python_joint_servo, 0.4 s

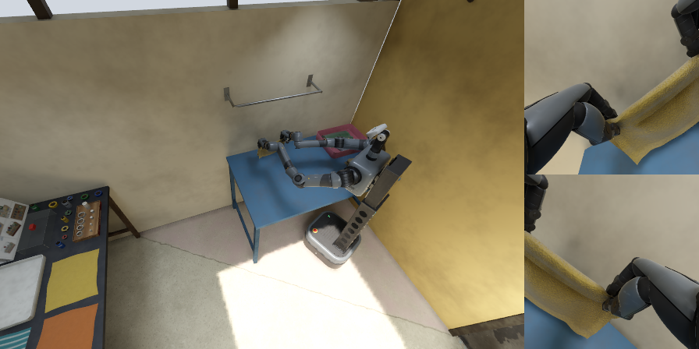R joints 66 9 -56 58 4 -70 75, 769 37 161, 34 -7 -94, 92 -17 35, 3, tips 17 33 124, 24 52 125, 6 52 126, -13 49 121. L joints 51 40 -35 69 47 -41 13, 813 231 161, 34 -11 -93, -90 26 -36, 3, tips 16 -35 123, 24 -54 126, 6 -55 125, -13 -49 121. Torso joints 628. Base. Camera -191 1284 1469, 45 -48 -75, -69 -72 5
right.servo_j([1.149, 0.161, -0.981, 1.006, 0.076, -1.213, 1.310])
right.gripper.move(0.003)
right.move_thumb(0.017, 0.033, 0.124)
right.move_index(0.024, 0.052, 0.125)
right.move_middle(0.006, 0.052, 0.126)
right.move_ring(-0.013, 0.049, 0.121)
left.servo_j([0.891, 0.698, -0.608, 1.203, 0.825, -0.710, 0.224])
left.gripper.move(0.003)
left.move_thumb(0.016, -0.035, 0.123)
left.move_index(0.024, -0.054, 0.126)
left.move_middle(0.006, -0.055, 0.125)
left.move_ring(-0.013, -0.049, 0.121)
torso.move(0.628)
base.move(0.000, 0.000, 0.000)

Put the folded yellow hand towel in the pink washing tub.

right.servo_j([1.158, 0.172, -0.980, 1.031, 0.070, -1.229, 1.311])
right.gripper.move(0.000)
right.move_thumb(0.023, 0.077, 0.101)
right.move_index(0.022, 0.025, 0.111)
right.move_middle(0.006, 0.038, 0.118)
right.move_ring(-0.013, 0.048, 0.121)
left.servo_j([0.890, 0.708, -0.597, 1.227, 0.821, -0.715, 0.232])
left.gripper.move(0.000)
left.move_thumb(0.023, -0.076, 0.101)
left.move_index(0.022, -0.026, 0.112)
left.move_middle(0.006, -0.041, 0.118)
left.move_ring(-0.012, -0.048, 0.121)
